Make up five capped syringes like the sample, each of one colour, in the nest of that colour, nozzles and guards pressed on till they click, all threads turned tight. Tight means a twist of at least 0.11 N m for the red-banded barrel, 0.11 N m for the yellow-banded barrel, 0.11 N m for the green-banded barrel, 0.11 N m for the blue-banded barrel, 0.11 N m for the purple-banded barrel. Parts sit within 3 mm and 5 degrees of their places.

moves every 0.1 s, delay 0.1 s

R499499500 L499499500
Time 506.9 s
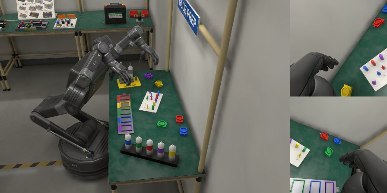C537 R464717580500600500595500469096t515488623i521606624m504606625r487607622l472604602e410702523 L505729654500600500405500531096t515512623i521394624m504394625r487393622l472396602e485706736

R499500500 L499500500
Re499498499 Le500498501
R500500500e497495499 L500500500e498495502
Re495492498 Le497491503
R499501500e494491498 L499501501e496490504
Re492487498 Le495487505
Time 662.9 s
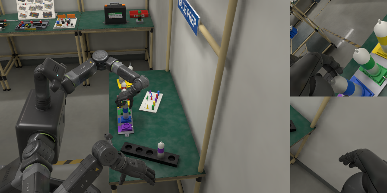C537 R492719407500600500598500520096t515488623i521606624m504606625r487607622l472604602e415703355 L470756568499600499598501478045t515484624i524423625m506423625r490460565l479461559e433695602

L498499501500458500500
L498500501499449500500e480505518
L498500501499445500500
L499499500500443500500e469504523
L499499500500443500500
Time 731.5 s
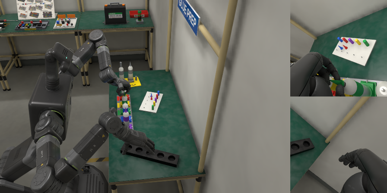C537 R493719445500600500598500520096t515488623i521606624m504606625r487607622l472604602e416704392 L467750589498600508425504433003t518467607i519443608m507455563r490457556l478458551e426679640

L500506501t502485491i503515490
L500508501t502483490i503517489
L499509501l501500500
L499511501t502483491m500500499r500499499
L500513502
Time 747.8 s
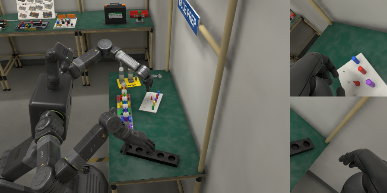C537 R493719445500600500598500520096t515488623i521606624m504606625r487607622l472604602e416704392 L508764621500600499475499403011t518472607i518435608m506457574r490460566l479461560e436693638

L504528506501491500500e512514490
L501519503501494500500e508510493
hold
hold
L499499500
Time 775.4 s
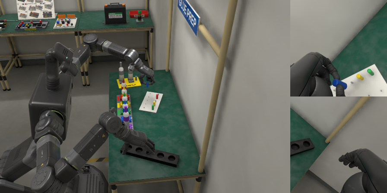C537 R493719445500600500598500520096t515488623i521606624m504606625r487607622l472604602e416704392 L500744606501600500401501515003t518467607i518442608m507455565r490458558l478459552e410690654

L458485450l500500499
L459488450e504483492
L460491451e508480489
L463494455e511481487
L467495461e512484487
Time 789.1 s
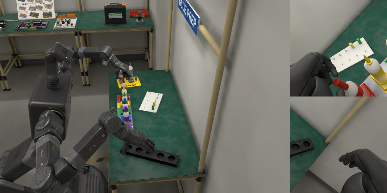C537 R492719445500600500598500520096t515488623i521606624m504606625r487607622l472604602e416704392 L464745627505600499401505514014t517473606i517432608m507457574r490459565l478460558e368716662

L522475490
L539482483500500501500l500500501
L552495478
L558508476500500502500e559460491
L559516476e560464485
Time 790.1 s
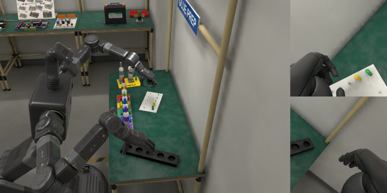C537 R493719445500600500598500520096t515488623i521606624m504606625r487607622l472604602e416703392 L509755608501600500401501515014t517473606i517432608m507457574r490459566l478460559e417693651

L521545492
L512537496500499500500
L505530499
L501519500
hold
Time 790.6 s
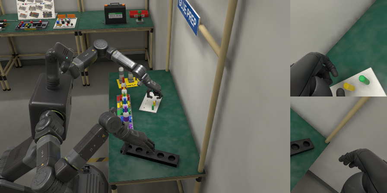C537 R493719445500600500598500520096t515488623i521606624m504606625r487607622l472604602e416704392 L516772605500600500401500514014t517473606i517432608m507457574r490459566l478460559e427699647

L499501500
L499499500
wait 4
L499498501
hold
hold
hold
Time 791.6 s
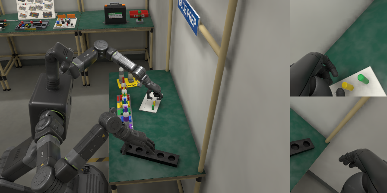C537 R493719445500600500598500520096t515488623i521606624m504606625r487607622l472604602e416704392 L516773606500600500401500514014t517473606i517432608m507457574r490459566l478460559e427699647

L499506500
L500513500501501500500
L500517500
L500515500e505505497
L498513500e503503498
L499508500
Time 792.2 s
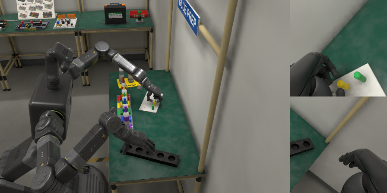C537 R493719445500600500598500520096t515488623i521606624m504606625r487607622l472604602e415704392 L516779605500600501401500515014t517473606i517432608m507457574r490459566l478460559e428702646

hold
L499501500
hold
hold
hold
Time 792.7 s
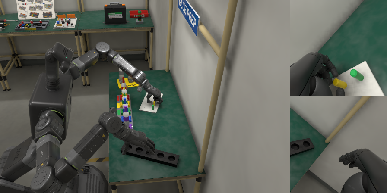C537 R493719445500600500598500520096t515488623i521606624m504606625r487607622l472604602e415704392 L516781605500600501401500515014t517473606i517432608m507457574r490459566l478460559e429702646

Lt501495500i501505500
hold
Li501505500
Li500505500
Lt500499500i500505500
Lt500498500i500505500
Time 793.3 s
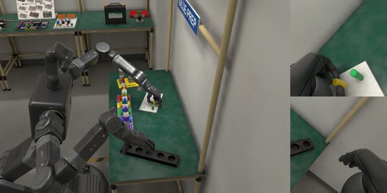C537 R493719445500600500598500520096t515488623i521606624m504606625r487607622l472604602e415704392 L516781605500600501401500515005t518468607i518440608m507457574r490459566l478460559e429702646

Lt500497500
Lt500499499i500502498r500500499
Lt501497498i501504497m500500498r500500497l501500498
Lt501496497i501505496m500500497
L500494501i501504498m500500497r500500497l501500497
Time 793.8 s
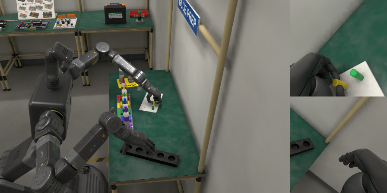C537 R493719445500600500598500520096t515488623i521606624m504606625r487607622l472604602e415704392 L516781605500600501401500515002t518467606i518442608m507457572r490459564l479460558e429702646

L499486501t500495498i501506498m500500497r500500497
L498473501m500500497l500500498
L494462500m500500497r500500497l500500498
L488452500e484479507
L479447501i501506497m500500497r500500497l500499498
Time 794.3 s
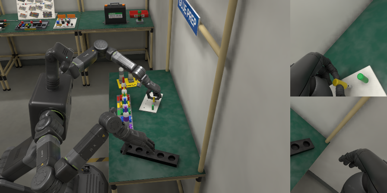C537 R493719445500600500598500520096t515488623i521606624m504606625r487607622l472604602e415703392 L514767605500600501401500515002t518467606i518442608m507457568r491459560l479460554e424697648

L469447502
L461451502m500500497r499499497l500499498
L454458503
L449464503e457497517
L445471503m500499499r500499499l500499499
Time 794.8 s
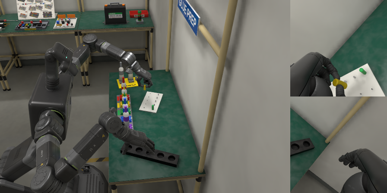C537 R493719445500600500598500520096t515488623i521606624m504606625r487607622l472604602e415703392 L495745606501600501401501515002t518467606i518442608m507457564r490459557l478459552e406692656

L443477502499499501500
L446484503
L453490503
L462494502
L471497501
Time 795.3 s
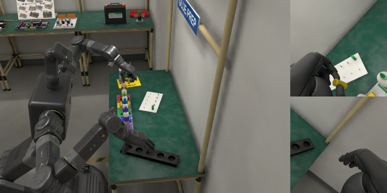C537 R492719445500600500598500520096t515488623i521606624m504606625r487607622l472604602e415703392 L471737607501600500401501514003t518467606i518442608m507456564r490458556l478458551e387700662

L481499501
hold
hold
L500499500
hold
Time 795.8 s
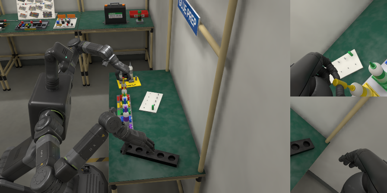C537 R492719445500600500598500520096t515488623i521606624m504606625r487607622l472604602e415703392 L466737608500600500401500514003t518467606i518442608m507456564r490458556l478458551e383703662

L499500500501500499500
L499504499502500497500
L499508499504500495500
L499512499503500496500
L500514499
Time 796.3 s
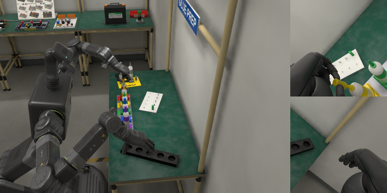C537 R492719445500600500598500520096t515488623i521606624m504606625r487607622l472604602e415703392 L466740607505600504401504514003t518467606i518442608m507456564r490458556l478458551e382704663

L500515500500500499500
L500514500
L500510500
L500507500
hold
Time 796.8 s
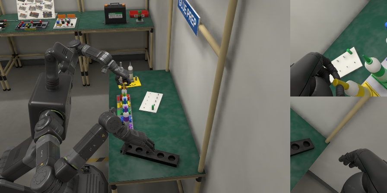C537 R492719445500600500598500520096t515488623i521606624m504606625r487607622l472604602e415703392 L466746607506600504401505514003t518467606i518442608m507456564r490458556l478458551e381706663

L499501500
hold
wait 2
Lt500498499i501503499
Lt500500501i500501500
Lt500501500i500499500
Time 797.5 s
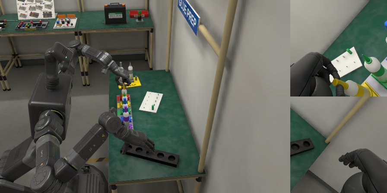C537 R492719445500600500598500520096t515488623i521606624m504606625r487607622l472604602e415703392 L466746607506600504401505514003t518467606i518442608m507456564r490458556l478458551e381706663

Lt500502500i499498500
Lt500503500i500498500
Lt500504501i500497500
Lt499507500i499492499m500501504r500500503l501502502
Lt499504499m500500506r500501504l500501502
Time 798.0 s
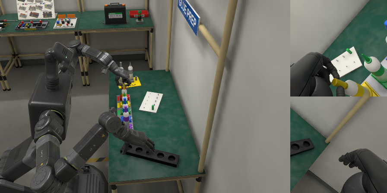C537 R492719445500600500598500520096t515488623i521606624m504606625r487607622l472604602e415703392 L466747607506600504401505514009t518471607i518438609m507456564r490458556l478458551e381706663

Lm500500506r500503505l500502505
Li500499500m499500506r500501506l500500504
Lm499500505l500501503
Lt500500501r500499503
L500495500r500500502l500500502
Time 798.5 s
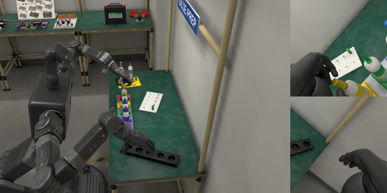C537 R492719445500600500598500520096t515488623i521606624m504606625r487607622l472604602e415703392 L466747607506600504401505514015t517474606i517432608m506457573r490460564l478460557e381706663

L500486500l501500502
L507478499
L518475496e520477495
L534482491499500501500l500500501
L548494487
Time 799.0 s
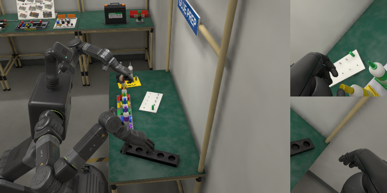C537 R492719445500600500598500520096t515488623i521606624m504606625r487607622l472604602e416704392 L470739606506600504401505514015t517474607i517432608m506456574r490460566l479461559e388698661

L556508485499500502500
L558517485e553477480
L554524486499500501500
L550532488
L543539489499500500500
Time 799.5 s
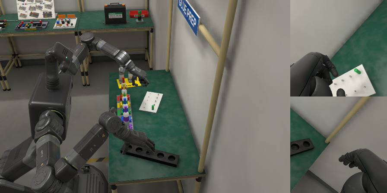C537 R493719445500600500598500520096t515488623i521606624m504606625r487607622l472604602e416703392 L497745599502600502401502514015t517474607i517432608m506456574r490460566l478461560e414689652

L536545491498500500500
L526545494e530515485
L516543497499500500500e521513489
L509535499
L504526499499500500500
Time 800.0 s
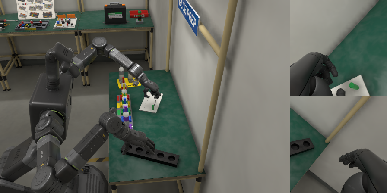C537 R493719445500600500598500520096t515488623i521606624m504606625r487607622l472604602e416704392 L512766595501600500401501514015t517474607i517432608m506456574r490460566l478461560e428695645

L501517500
L499508501500500500500
L499502501
hold
hold
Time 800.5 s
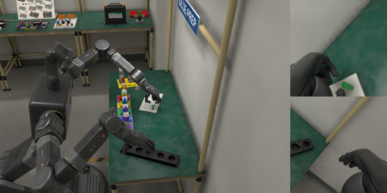C537 R493719445500600500598500520096t515488623i521606624m504606625r487607622l472604602e416704392 L513773595500600500401500514015t517474607i517432608m506456574r490460566l478461560e429698644

L500506500
L501513500
L501517500
L500515500
L499511500
L498508501
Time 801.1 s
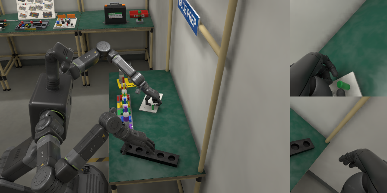C537 R493719445500600500598500520096t515488623i521606624m504606625r487607622l472604602e416704392 L514778595500600500401500514015t517474607i517432608m506456574r490460566l478461560e431701644

L499504501500500500500
hold
hold
hold
Lt501495500i501505500
hold
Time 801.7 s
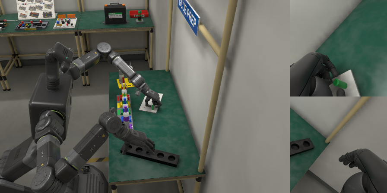C537 R493719445500600500598500520096t515488623i521606624m504606625r487607622l472604602e416704392 L513781595500600500401500514015t517474607i517432608m506456574r490460566l478461560e431702644

Li500505500
Li500505500
Lt500499500i500505500
Lt500498500i501505500
Lt500497500i501505500
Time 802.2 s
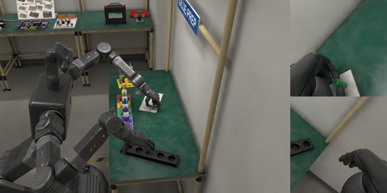C537 R493719445500600500598500520096t515488623i521606624m504606625r487607622l472604602e416704392 L513781595500600500401500514005t518469607i518440608m506456574r490460566l478461560e431702644

hold
Lt500499498i500502498
Lt500496497i500504497m500500497r500500497l501500498
Lt501495497i501505497
Lt501494498i501506498m500500497r500500497l501500497
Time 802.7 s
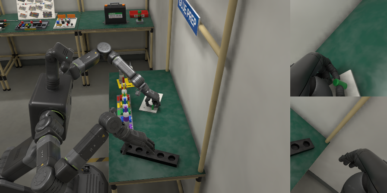C537 R493719445500600500598500520096t515488623i521606624m504606625r487607622l472604602e416704392 L513781595500600500401500514003t518467606i518442608m506456572r490460564l479460558e431702644

L499493500i501506497m500500497r500500497
L499483500m500500497l500500498
L497468500m500500497r500500497l500500498e493482502
L493455500
L484446498m500500497r500499497l500499498
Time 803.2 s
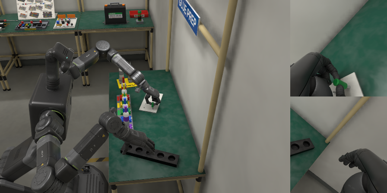C537 R493719445500600500598500520096t515488623i521606624m504606625r487607622l472604602e416704392 L513773595500600500401500514003t518467607i518442608m506456568r490460560l479460555e430699644

L474443497
L463444495m500500497r500499498l500499498e470478513
L454449494e466480514
L446457493m500499498r499499498l500499498
L441465492
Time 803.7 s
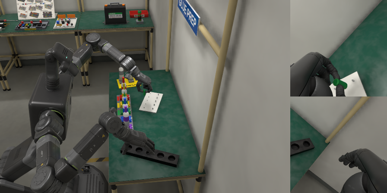C537 R493719445500600500598500520096t515488623i521606624m504606625r487607622l472604602e415704392 L497747593501600500401501514003t518467607i518442608m506456564r490459557l478459552e417688650

L441475492
L447484493r500498499
L456491494e475502509
L466496496
L478498497
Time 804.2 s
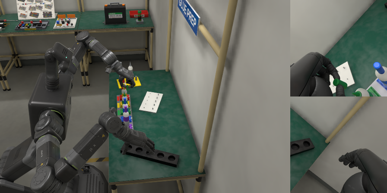C537 R492719445500600500598500520096t515488623i521606624m504606625r487607622l472604602e416703392 L471737589501600500401501514003t518467607i518442608m506455563r490457555l478458551e401688657

L489499499
hold
hold
hold
L499503499500500496500
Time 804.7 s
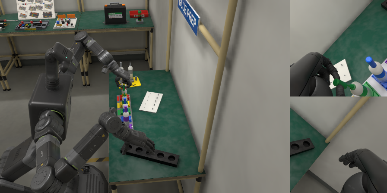C537 R493719445500600500598500520096t515488623i521606624m504606625r487607622l472604602e416704392 L467737589500600500401500514003t518467607i518442608m506455563r490457555l478458551e398689658

L499507498500500493500
L499512498500500493500
L500514499
L500515500
L501513501499500499500
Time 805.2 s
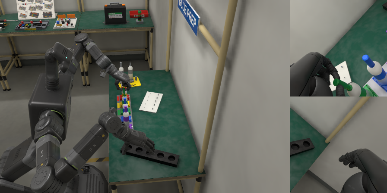C537 R492719445500600500598500520096t515488623i521606624m504606625r487607622l472604602e416704392 L468742588508600500401508514003t518467607i518442608m506455563r490457555l478458551e397692659

L500511500
L500508500
hold
hold
hold
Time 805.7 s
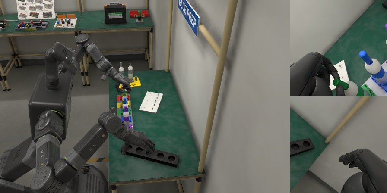C537 R492719445500600500598500520096t515488623i521606624m504606625r487607622l472604602e416704392 L468746588509600499401509514003t518467607i518442608m506455563r490457555l478458551e397694659

Lt500498499i501503499
Lt500501500i500501500
Li500499500
Lt500502500i500498500
Lt500502500i500498500
Lt500503500i499497499
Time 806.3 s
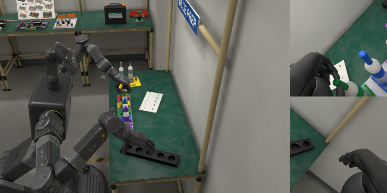C537 R493719445500600500598500520096t515488623i521606624m504606625r487607622l472604602e416704392 L468746588509600500401509514006t518469606i518441608m506455563r490457555l478458551e397694659

Lt500507501i499492499m500501504r500502504l501502502
Lt499504500m500502507l501503503
Lm500502507r500502507l500502505
Lm500500506
Lm500499504r500500503l500500503
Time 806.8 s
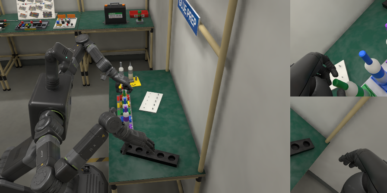C537 R493719445500600500598500520096t515488623i521606624m504606625r487607622l472604602e416704392 L468746588509600500401509514014t517474607i517433607m506457570r490459561l478461555e398694659

Lm500499503r500500502
L499495501r500500502l501500502
L499487500m500500501r500500502
L499478507r500500502l501500502
L497472518500500501500
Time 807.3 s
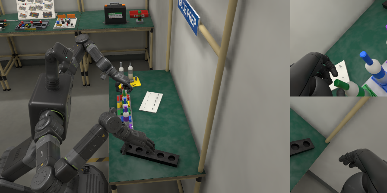C537 R493719445500600500598500520096t515488623i521606624m504606625r487607622l472604602e416704392 L468744588509600500401509514015t517474607i517432607m506456574r490459565l479461558e396694659

L496473534500500503500l500500501
L494480548500500503500
L493488556500500503500
L493495558500500503500
L493501553501500503500
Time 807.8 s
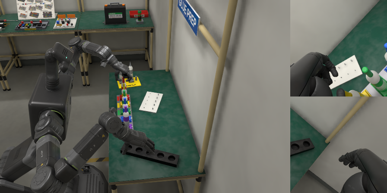C537 R492719445500600500598500520096t515488623i521606624m504606625r487607622l472604602e416704392 L466734606505600499401505514015t517474607i517432607m506456574r490459566l479461560e383703662

L495507545501500503500
L496511534
L498514523501500502500
L498512512
L499506505
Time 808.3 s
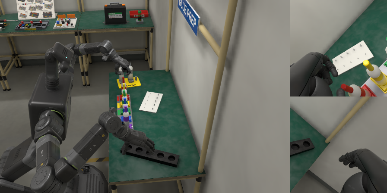C537 R492719445500600500598500520096t515488623i521606624m504606625r487607622l472604602e416704392 L463738627500600500401500514015t517474607i517432607m506456574r490459566l479461560e371713663

hold
hold
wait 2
L500499499
hold
L501499499
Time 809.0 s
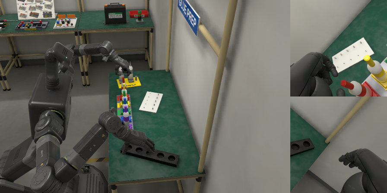C537 R492719445500600500598500520096t515488623i521606624m504606625r487607622l472604602e416704392 L463739627500600500401500514015t517474607i517432607m506456574r490459566l479461560e371713663

hold
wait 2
Lt501497500i500502500
Lt500495500i500505500
hold
Lt500497500i500505500
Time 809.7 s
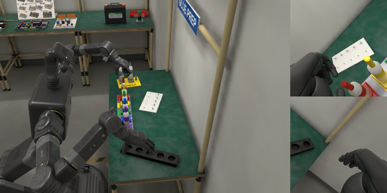C537 R492719445500600500598500520096t515488623i521606624m504606625r487607622l472604602e416704392 L464739627500600500401500514010t517471607i518435608m506456574r490459566l479461560e372713663

Li500505500
Lt501498500i501505500
Lt500498500i500505500
Lt500497500i501505500
Lt500497500i501505500
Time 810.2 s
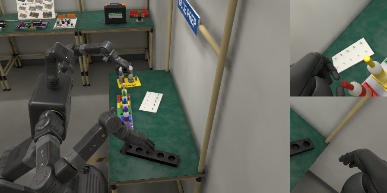C537 R492719445500600500598500520096t515488623i521606624m504606625r487607622l472604602e416704392 L464739627500600500401500514003t518467607i518441608m506456574r490459566l479461560e372713663

Lt500497500i501505500
Lt500497500i500505500
Lt500497500
Lt500497500
Lt500496499
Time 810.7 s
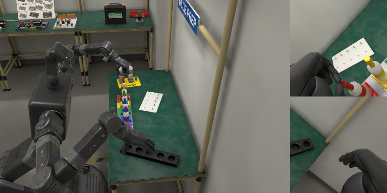C537 R492719445500600500598500520096t515488623i521606624m504606625r487607622l472604602e416704392 L464739627500600500401500514000t518463607i519448608m506457574r490459566l479461560e372713663

Lt500495499
Lt500499499i500502499
Lt500498498i500503498m500500499r500500498l500500498
Li501503498m500500497r500500497
L500500499m500500497r500500497l501500497
L501500499499500500500m500500497r500500497l501499498
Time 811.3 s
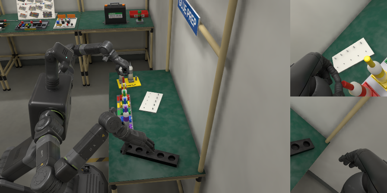C537 R492719445500600500598500520096t515488623i521606624m504606625r487607622l472604602e416704392 L464739627500600500401500514000t517461606i519449608m506456572r490459564l478461558e372713663

L501502499m500500497
L500505500r500499498l500499499
L500508500
L500509500l500500499
L500508499
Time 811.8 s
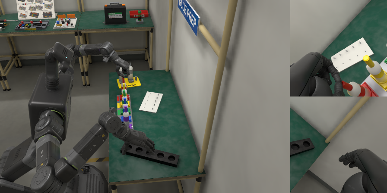C537 R492719445500600500598500520096t515488623i521606624m504606625r487607622l472604602e416704392 L464742627500600500401500514000t517460606i520449608m506456568r490459561l479460556e371714663

L499509500
L499511501t501494497i501505497
L499513501t502490495i502509495m500500498r500500499l500499499
L499513501t502489495i501510495m500500497r500500497l500499498
L499513501m500500497
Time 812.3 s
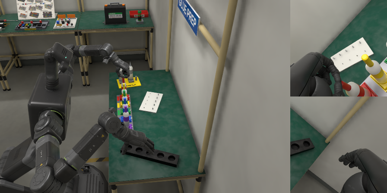C537 R492719444500600500598500520096t515488623i521606624m504606625r487607622l472604602e416704392 L464743627502600500401502514000t517460604i520450605m506456568r490459561l479460555e371714663

L499514501m500500497r500499497l500499498
L499515501m500499498l500499498
Lm500499498
Lr499499499
hold
L499515501
